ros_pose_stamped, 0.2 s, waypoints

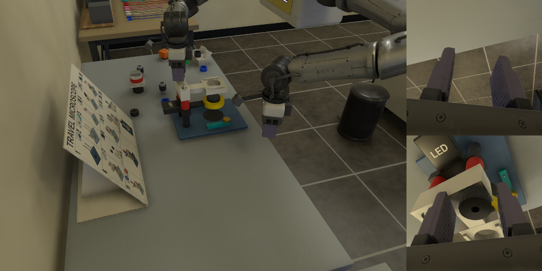R 471 79 194, 0 0 -100, -31 -95 0, 50. L 280 410 159, 0 0 -100, -45 -89 0, 44. Base. Camera 645 1016 694, -21 -74 -64, -96 27 -1
right_pose: {position: {x: 0.4714, y: 0.0793, z: 0.1938}, orientation: {x: 0.987, y: -0.159, z: 0.001, w: 0.000}}
right_gripper: {position: 0.0500}
left_pose: {position: {x: 0.2797, y: 0.4099, z: 0.1590}, orientation: {x: 0.972, y: -0.233, z: 0.001, w: 0.001}}
left_gripper: {position: 0.0436}
base: {forward: 0.0000, left: 0.0000, turn_left: 0.000}

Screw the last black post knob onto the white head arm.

right_pose: {position: {x: 0.4831, y: 0.0710, z: 0.2225}, orientation: {x: 0.992, y: -0.128, z: 0.008, w: -0.006}}
left_pose: {position: {x: 0.2799, y: 0.4098, z: 0.1591}, orientation: {x: 0.972, y: -0.234, z: 0.001, w: 0.001}}
